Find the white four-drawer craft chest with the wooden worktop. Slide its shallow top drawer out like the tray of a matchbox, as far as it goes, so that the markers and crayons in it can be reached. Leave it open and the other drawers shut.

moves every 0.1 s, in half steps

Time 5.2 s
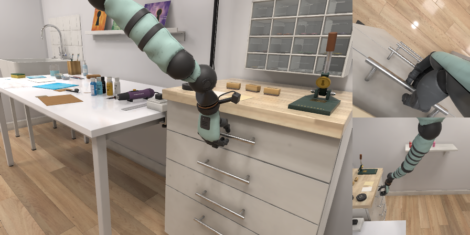C517 R542571423558544569471590467017t515530624i522562625m505561625r488562622l469563609e456472398

Rt500503500i500495500m500495500r500494500l501495500
Rt500503500i500495500m500495500r500494500l501495500
Rt500504500i500495500m500495500r501494500l501495500
Rt500504500i499494500m500494500r501494500l501495500
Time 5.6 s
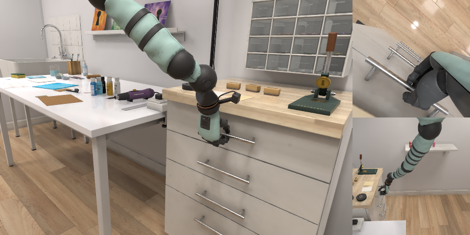C517 R542571423558544569471590467007t515534624i521556626m505555626r488556622l470557609e456472398

Rt500504501i499494500m500495500r500499499l501495500
Rt500504500r500500499
Rt500501499i500497499m500499499r500498499l500499500
Rt501514495i499490496m500496498r500497499l500498499
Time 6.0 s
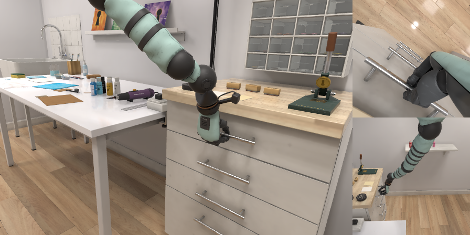C517 R542571423558544569471590466002t515536624i521553626m505552626r489555622l470554610e456472398

Rt503527488i499484492m500493496r500496498l500497499
Rt504534483i498480490m500490495r500494498l500497499
R501498499500502500500l500497499
R497498494i498480491l500496499
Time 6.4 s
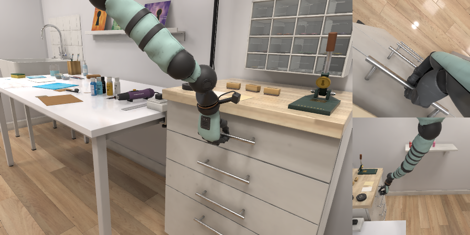C517 R542571423558544569472590466000t515540623i521552625m505550625r489554622l470555609e456471399

R493498490r500494498l500496499
R487500482i498479490l500496499
R480500475t505531484l500496499
R469500463
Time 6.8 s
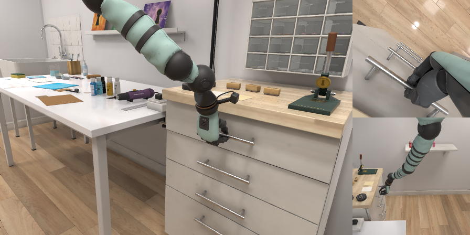C517 R541571422558544569472590466000t515539623i521553626m505550625r489554622l470555609e453474398

R456500448
R445500436
R440500430
R435500424
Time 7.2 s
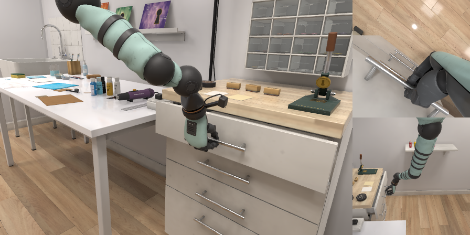C517 R530571409558544569472590466000t515539623i521552626m505550625r489554622l470555609e441480395

R428500417
R423500411
R421498409
R423498411
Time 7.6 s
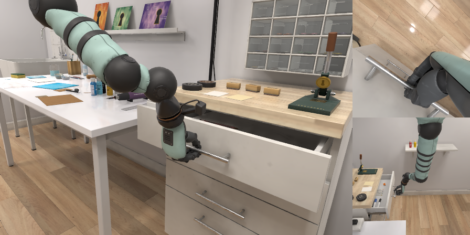C517 R514571390558544569472590466000t515539623i521552626m505549625r489554622l470555609e428483391

R424500412
R424500412
R423498411
R423498411
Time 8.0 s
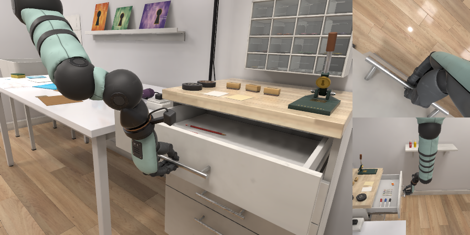C517 R498571372558544569472590466000t515539623i521552626m505549625r489554622l470555609e421484386

R424500412
R423498414
R421498412
R424500415
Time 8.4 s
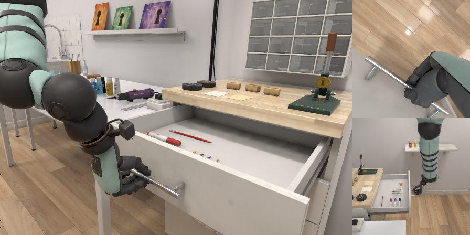C517 R483571354558544569472590466000t515539623i521552626m505549625r489553622l470555609e417483378

R432498424
R443498436
R455498449
R464498463
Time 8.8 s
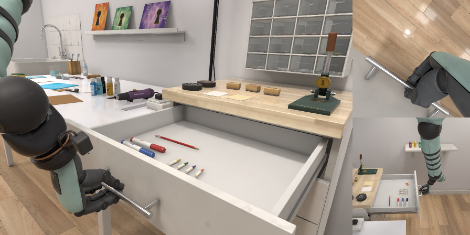C517 R472571342558544569472590466000t515539623i521552626m505549625r489553622l470555609e415480369

R472498472
R477498478
R480498480
R485498486
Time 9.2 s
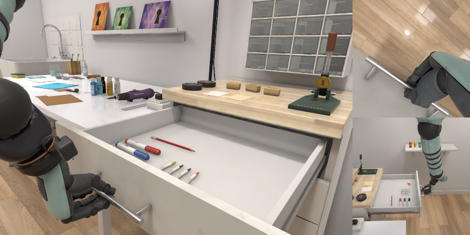C517 R470571339558543569472590466000t515539623i521552626m505549625r489553622l470555609e414479366

R485498486
Rt505532483i498481491l500498499
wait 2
R486498488t502517493i499490496m500496498r500497499l500499500
R488498489t500500501i500499500m500499500r500500501l500500501
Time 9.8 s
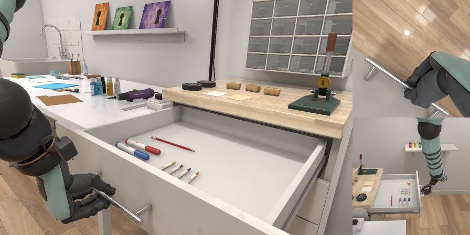C517 R470571339558544569472590466000t515538624i521552626m505549625r489553622l470555609e414479366

R489498491t500499500i500501500m500501500r500501500
R492498494l500501500
R496498498i500500499m500501499r500501499l500502499
R499498499t500501499i500501500r500501499
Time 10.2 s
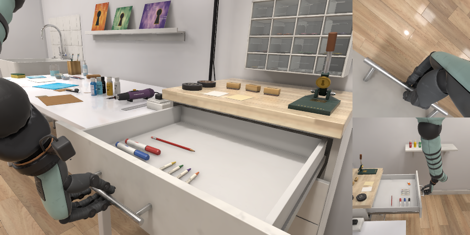C517 R469571338558544568471590467003t515535624i521554626m505552626r488556622l470556609e414479366

R497498497t500497499i500505499m500504499r500505500l499505500
R495498494t500492499i501511499m500514500r499506499l499507500
R493496493t500488500i501513499m500513499r499512499l499507500
R492494491t500488500i501512500m500515499r499512500l498508500
